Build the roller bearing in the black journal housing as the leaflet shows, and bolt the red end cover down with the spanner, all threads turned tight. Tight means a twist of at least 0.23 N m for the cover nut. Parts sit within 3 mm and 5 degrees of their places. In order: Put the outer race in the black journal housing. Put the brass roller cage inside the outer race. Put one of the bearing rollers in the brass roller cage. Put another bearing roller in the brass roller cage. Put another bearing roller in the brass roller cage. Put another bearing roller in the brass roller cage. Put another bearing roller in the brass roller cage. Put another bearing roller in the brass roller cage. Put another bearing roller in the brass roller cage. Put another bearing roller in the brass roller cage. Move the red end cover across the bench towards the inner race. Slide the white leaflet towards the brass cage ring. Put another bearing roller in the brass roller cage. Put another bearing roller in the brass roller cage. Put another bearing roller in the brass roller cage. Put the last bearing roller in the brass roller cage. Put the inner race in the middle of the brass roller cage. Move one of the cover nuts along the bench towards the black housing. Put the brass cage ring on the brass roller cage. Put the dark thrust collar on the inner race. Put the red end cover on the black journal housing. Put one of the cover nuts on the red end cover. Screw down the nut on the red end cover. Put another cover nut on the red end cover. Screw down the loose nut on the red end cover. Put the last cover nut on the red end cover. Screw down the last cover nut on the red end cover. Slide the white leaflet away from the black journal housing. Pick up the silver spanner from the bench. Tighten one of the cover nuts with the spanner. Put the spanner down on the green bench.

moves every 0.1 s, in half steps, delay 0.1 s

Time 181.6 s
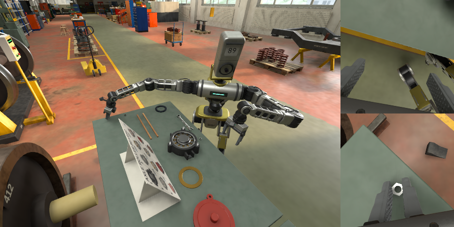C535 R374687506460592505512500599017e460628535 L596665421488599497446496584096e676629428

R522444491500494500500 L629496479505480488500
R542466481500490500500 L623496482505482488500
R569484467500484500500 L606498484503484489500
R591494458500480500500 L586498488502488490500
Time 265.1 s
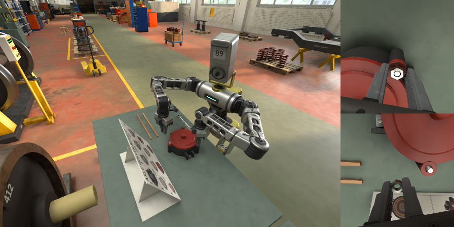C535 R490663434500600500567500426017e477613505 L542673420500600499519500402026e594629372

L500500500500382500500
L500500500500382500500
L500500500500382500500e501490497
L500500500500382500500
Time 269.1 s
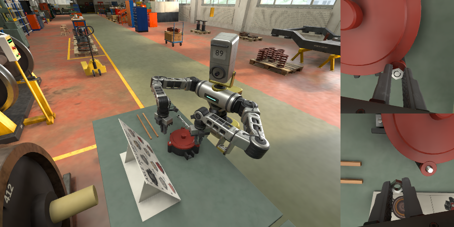C535 R490663434500600500567500426017e477613505 L542673420501600500600499491016e594629372

L500502500500618500500
L500502500500618500500
L500502500500618500500
L500502500500618500500
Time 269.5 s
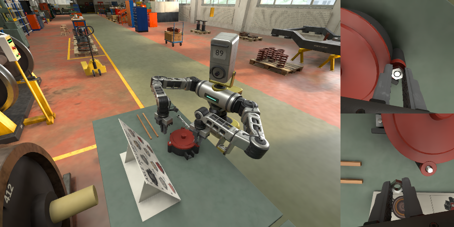C535 R490663434500600500567500426017e477613505 L542673420500600500555500416016e594629372

L500502500500618500500
L500502500500616500500
L500502500500600500500
L500502500500538500500
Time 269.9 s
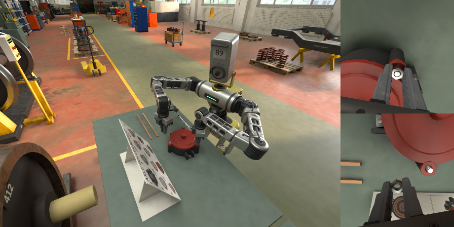C535 R490663434500600500567500426017e477613505 L542673420500600500471500404016e594630372

L500502500500468500510e500492500
L500502500500418500500
L500500500500392500500
L500500500500382500500
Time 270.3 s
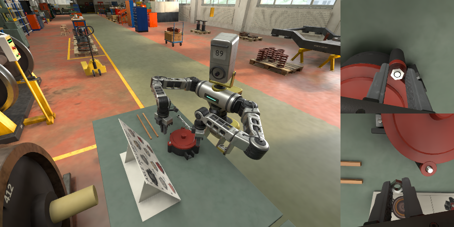C535 R490663434500600500567500426017e477613505 L542673420500600500501500400026e594629372

L500500500500382500500
L500500500500382500500
L500500500500382500500e502492499
L500500500500382500500
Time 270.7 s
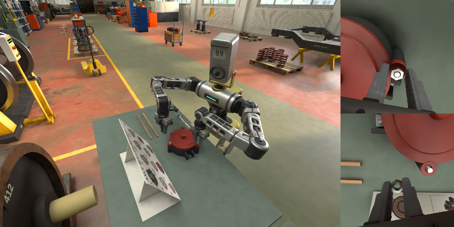C535 R490663434500600500567500426017e477613505 L542673420501600500579499439026e594629372

L500500500500382500500
L500500500500382500500
L500500500500382500500
L500500500500382500500e503492496
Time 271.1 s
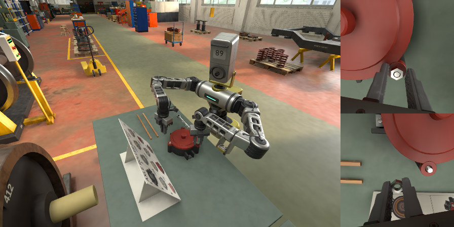C535 R490663434500600500567500426017e477613505 L542673420501600500597499524026e594628372

L500500500500382500500
L500500500500382500500
L500500500498382501500
L500500500498382501500
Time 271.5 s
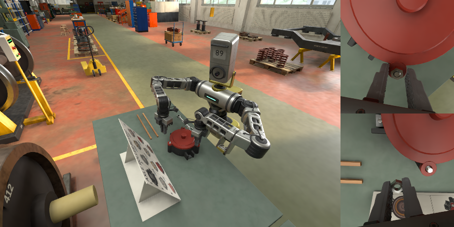C535 R490663434500600500567500426017e477613505 L542673420500600501542499591026e595627372

L498500501500382500500e504490498
L500500500500382500500
L500500500500382500500
L500498500500382500500
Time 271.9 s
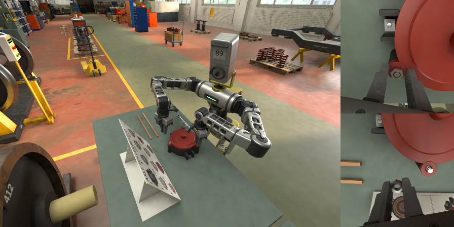C535 R490663434500600500567500426017e477613505 L542673420500600500455500589026e595625372

L500500500500386500500
L500500500500406500500
L500500500500434500500
L500500500500488500500
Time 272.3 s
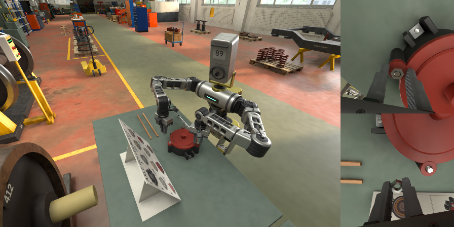C535 R490663434500600500567500426017e477613505 L542673420500600500405500532026e595625372

L500500500500542500487e502496499
L500500500500584500500
L500500500500608500500
L500500500500616500500
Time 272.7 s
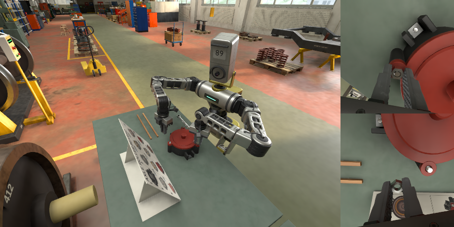C535 R490663434500600500567500426017e477613505 L542673420500600500425500566018e595625372

L500500500500618500495
L500500500500618500500
L500500500500618500500e500502500
L500500500500618500500
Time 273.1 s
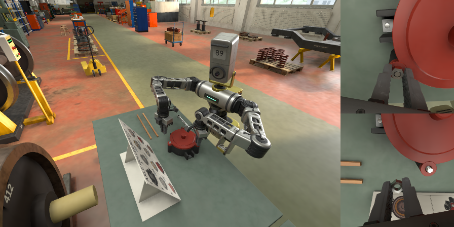C535 R490663434500600500567500426017e477613505 L542673420500600500504500600018e595627372

L500500500500618500500
L501500502500618500500
L501500502500618500500e497500499
L501500502500618500500
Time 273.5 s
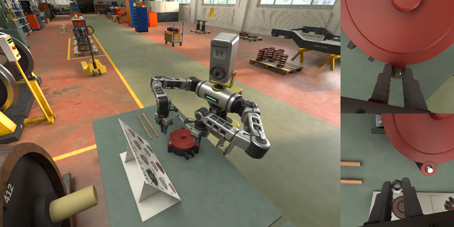C535 R490663434500600500567500426017e477613505 L542673420500600500581500559018e595627372

L501500502500618500500
L501500502502618499500
L501500502502618499500
L501500502500618500500
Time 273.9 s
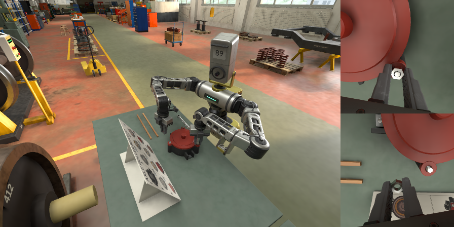C535 R490663434500600500567500426017e477613505 L542673420500600500596500473018e594629372

L501500502500618500500e498496501
L501500502500620500500
L501500502499620498500
L501500502499618498500
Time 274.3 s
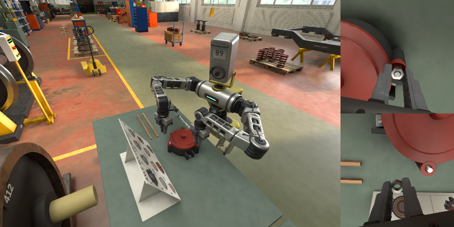C535 R490663434500600500567500426017e477613505 L542673420500600500539500408018e594629372

L503500501500614500500
L503500501500594500500
L503500501499570498500
L502500499499538498500
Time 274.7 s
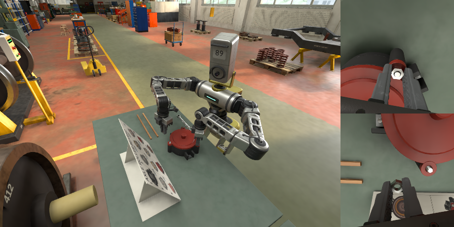C535 R490663434500600500567500426017e477613505 L542674420500600500463499407018e594630372

hold
hold
L502500499500468500510
L502500499500432500508
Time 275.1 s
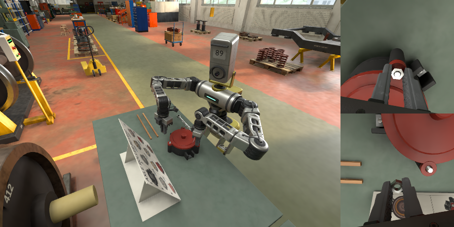C535 R490663434500600500567500426017e477613505 L542674420500600499456499410021e594630372

L500500500500406500500e498490501
L498500501499390498500
L500500500500384500500
L500500500500382500500
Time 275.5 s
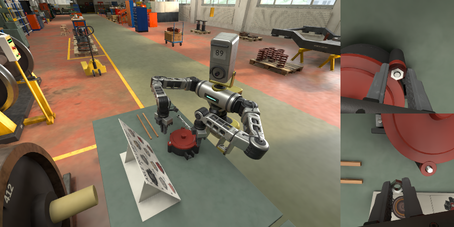C535 R490663434500600500567500426017e477613505 L542674420501600499529499404026e594629372

L500500500500382500500
L500500500500382500500
L500500500500382500500e502490499
L500500500498382501500
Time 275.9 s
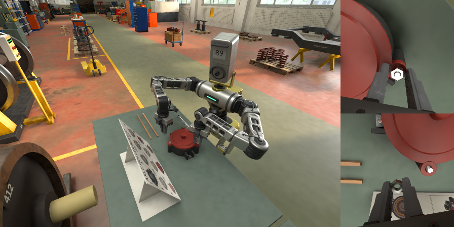C535 R490663434500600500567500426017e477613505 L542674420501600500593499463026e594628372

L500500500498382501500
L501500502500386500500
L500500500500400500500
L500500500500428500500
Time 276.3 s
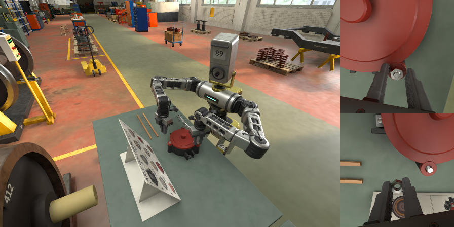C535 R490663434500600500567500426017e477613505 L542674420501600500588499547026e594628372

L500500500500498500500
L500500500500570500487
L500500500500606500500e499496498
L500500500500616500500
